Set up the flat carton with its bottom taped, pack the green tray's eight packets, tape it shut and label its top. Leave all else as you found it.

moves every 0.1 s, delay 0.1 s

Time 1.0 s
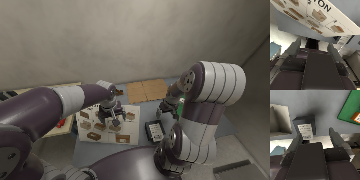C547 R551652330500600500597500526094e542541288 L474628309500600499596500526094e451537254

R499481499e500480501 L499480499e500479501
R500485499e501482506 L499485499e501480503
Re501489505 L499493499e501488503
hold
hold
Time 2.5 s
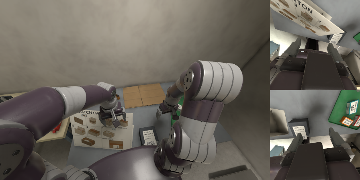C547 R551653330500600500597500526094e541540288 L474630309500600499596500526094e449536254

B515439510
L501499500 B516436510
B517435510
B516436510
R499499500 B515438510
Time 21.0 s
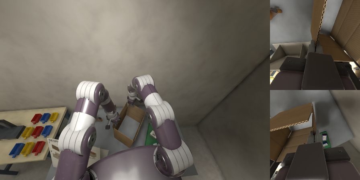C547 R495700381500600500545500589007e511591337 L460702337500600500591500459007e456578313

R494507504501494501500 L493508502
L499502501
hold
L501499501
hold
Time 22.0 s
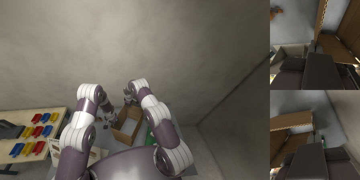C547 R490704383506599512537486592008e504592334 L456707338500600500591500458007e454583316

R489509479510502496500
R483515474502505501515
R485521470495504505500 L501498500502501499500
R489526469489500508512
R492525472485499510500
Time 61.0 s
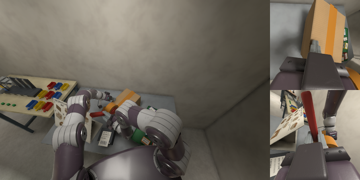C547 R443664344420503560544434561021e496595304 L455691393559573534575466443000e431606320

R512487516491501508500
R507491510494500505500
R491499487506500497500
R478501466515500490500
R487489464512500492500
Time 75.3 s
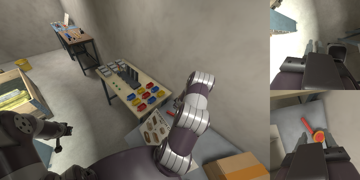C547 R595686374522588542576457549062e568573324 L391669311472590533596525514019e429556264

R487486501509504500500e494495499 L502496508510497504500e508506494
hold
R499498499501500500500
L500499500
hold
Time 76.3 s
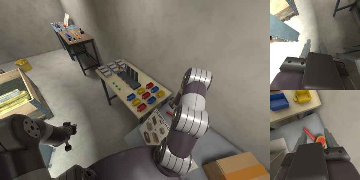C547 R583676376526573563581448527065e560567322 L393666319459572556591528530031e431560265

R452465504525492505500 L510487525529505509500e483528530
R450467504521481501503 L512487525524514514507
R448469504518476500500 L513487524521518514500
R446470502515473502500 L514487522519520513506
R443472500511471505500 L515488521516522511500
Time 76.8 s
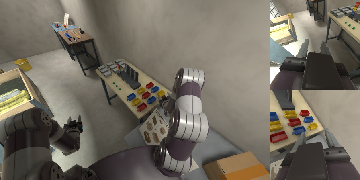C547 R557657378506541591582445519068e551565319 L399659332461530587591528531044e424573277

R441474499508469507503 L516489521514524509506
R440477498504467509500 L516490521510526506500
R440479497500465510500 L517492520507528504506
R440483494495462510500 L518493519502531502500
R439487492490459509504 L519494518498534501507
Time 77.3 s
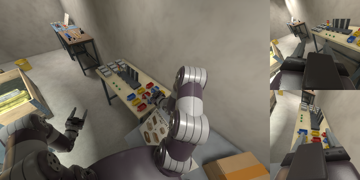C547 R526644379451528582568452556071e551561317 L407654345502505600593537497062e414583278

R440494489485456507500 L519495516493536500500
R442502487480453504500 L518496515489538499506
R453518487476453500500 L517497513483541499500
R467532487475456497500 L517499511478543500500
R484526490483472496500 L516499510474544502500
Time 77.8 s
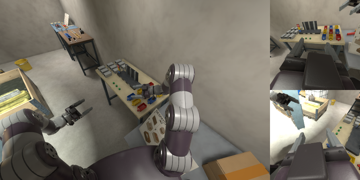C547 R495644374407535511505484599075e545567329 L418651354564517575569529434075e406583285

R496511495493490498500 L514498508473542503500
L508497501481527503500
hold
R501498497501500500500
L501499498
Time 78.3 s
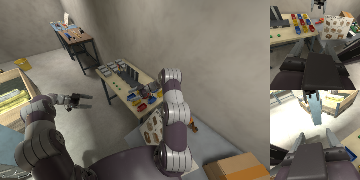C547 R491651370409537482480501598075e542577336 L423651357591537518519499402075e405591299

L501500500500500500500
hold
R501499500
hold
hold
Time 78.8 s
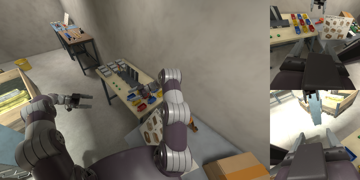C547 R491651371409537482480500598075e542577336 L423651357591537518520499402075e405592299

hold
R501499499 L501498499
L502498499
hold
hold
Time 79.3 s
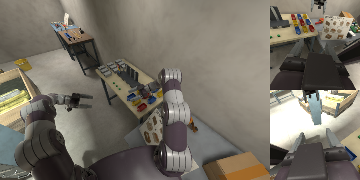C547 R491651371409537482480500598075e542577336 L424651357591537518520500402075e405591300

hold
B500500498
B498499490
B496497479
B494496467
B491495457
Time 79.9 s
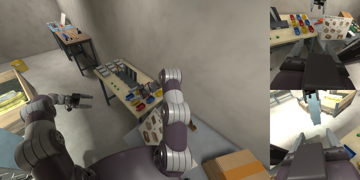C547 R491651370409538482480500598075e543577336 L424651357591537518520499402075e406591299

B489493447
B488492439
B487492432
B486491426
B485491423
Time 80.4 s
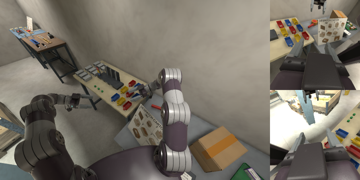C547 R491651370409537482480500598075e542577336 L424651357591537518520500402075e405591299

B484491422
B484491422
B485491425
B486491429
L499500499 B487492435
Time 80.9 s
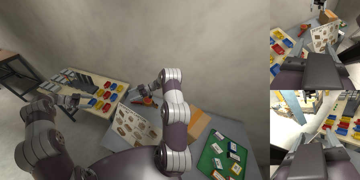C547 R491651371409537482480500598075e545577335 L424651357591537518519500402075e407591301

B489493442
B491494451
B493496461
B495497473
B497498484
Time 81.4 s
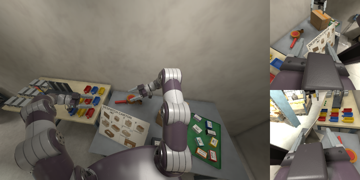C547 R491651371409537482480500598075e541577336 L423651357591537518520500402075e404591300

B499499493
B502498491
B505496482
B507493469
B509491458
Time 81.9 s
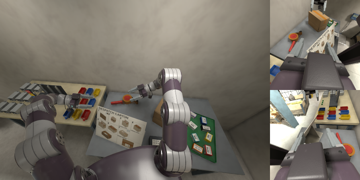C547 R491651371409538482480500598075e543577337 L424651357591537518520500402075e406591300

B512489449
B514487441
B515485433
B516483428
B517483424
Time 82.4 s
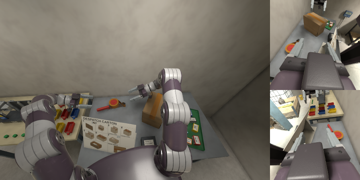C547 R491651371409538482480500598075e542577337 L424651357591537518520500402075e405591300

B517483422
B517482422
B517482424
B516484427
B515485432
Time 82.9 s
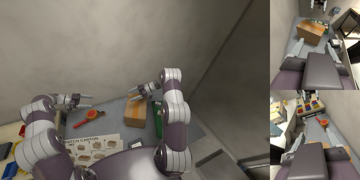C547 R491651370409537482480500598075e542577336 L424651357591537518519499402075e405591299

B514486439
B512488448
B509491457
B507493468
B505496479
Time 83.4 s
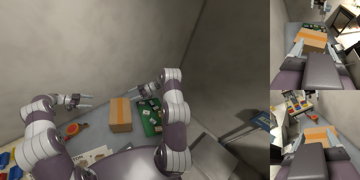C547 R491651370409537482480500598075e541577335 L424651356591537518519499402075e404591299

B503498490
hold
hold
hold
hold
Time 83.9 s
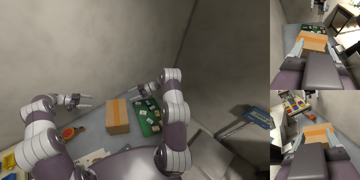C547 R491651370409537482480500598075e542577336 L424651357591537518520500402075e405591299

hold
R501501499 L501500499
R500506499e500508501 L500506499e500508501
R500513499e500516500 L500514499e500517501
R500520499e500523501 L501521499e500523501
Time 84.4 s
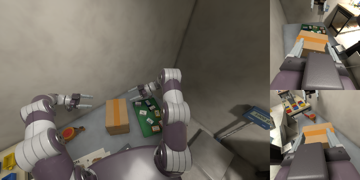C547 R491652371409537482480500598075e542578337 L424651357591537518520500402075e405592300

R501525499e500526502 L501524499e500525501
R501525499e500526502 L501525499e499526501
R500523499e500524501 L500523499e499525501
R500520498e500522501 L500520499e500523501
R500519498e500521501 L500518498e500521500
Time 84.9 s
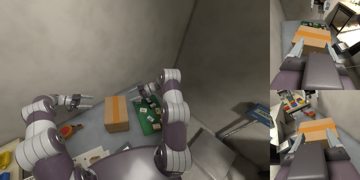C547 R491653371409537482480500598075e542578337 L424652357591537518520500402075e404592300

R501515499e500519499 L501515498e500518500
R501508499e500512498 L501508499e501512500
hold
hold
hold
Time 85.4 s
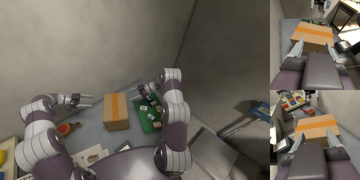C547 R491651371409537482480500598075e542577336 L424650357591537518520500402075e405591299

hold
R502524498 L502523499
R505547497500501500500 L505547499500501500500
R506557497 L506557500
R506557497500502500500 L506557499500501500500
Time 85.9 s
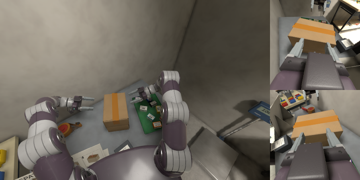C547 R492661370409537482481500598075e543585340 L424661357591537517519500402075e404598302

R506557495 L505556498
R506552495 L505552498
R504532497501501499500 L503532498501500501500
L501511499
R500500498 L500500499
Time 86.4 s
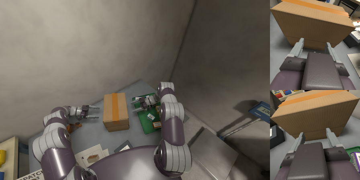C547 R495688369409537483482500598075e545607344 L427688356592537516517500401075e403621304

R500499498
hold
hold
R500499500 L500499500
R500499501 L500499501
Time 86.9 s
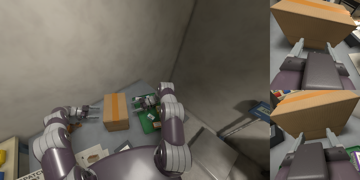C547 R495688369409538484483500598075e545606345 L427688357591537516517500402075e403621304

hold
hold
hold
R490499499 L513499504
R480499498 L524499508
R479500497 L525500506
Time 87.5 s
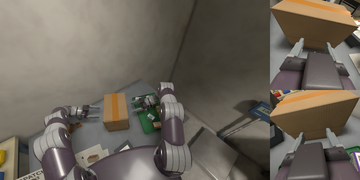C547 R493688369409538484483500598075e544607345 L429688358591537516517500402075e404621305

R483500497 L519499503
R489499497 L512499501
R494498498 L506498501
L505499499
hold
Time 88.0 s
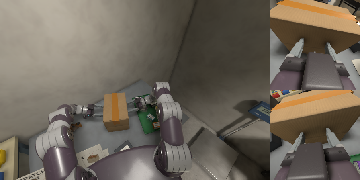C547 R486688369409538484483500598075e539606345 L437688360591538516517500402075e409618307

hold
R496491498499500505500 L505492499500501495500
R495482498498500511500 L506483499502501489500
R495474498500499517500 L506474500506501484500
R495469497504498522500 L506469500511502481500
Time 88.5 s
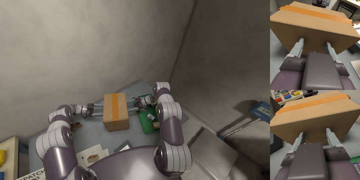C547 R485685369406531484483500599075e539607345 L437684360594531516517500401075e408619307

R495470496516497523500 L507470499523503483500
R496474496530496522500 L506475498536504489500
R497481495541496517500 L505481497544503497500
R498487495546498512500 L505487498547502504500
R498492495548499509500 L504492498548501507500
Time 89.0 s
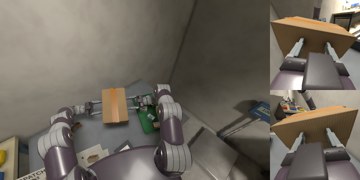C547 R485671368401501484485455588076e541610345 L438671360599500517515545412075e407624306

R498496495548499508500 L504496498548500508500e505505495
R498500495548499508500 L504500498548499508500e506508494
R498504495548499508500 L504503499548499508500
R498508496549499508500 L504506499548500508500
R498510496549499508500 L504509499549500508500
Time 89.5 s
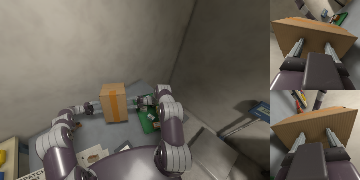C547 R485670367401500484497402519076e541610343 L439670359599500516503598480076e409627303

R498511495548499507500e498508500 L504511498549500507500e502513499
R498512495548499507500 L504511498548500507500
R498514495548499507500 L505513498548500507500
R498516496548500508500 L505515498548500507500
R498522495548500508500 L505521498548500507500
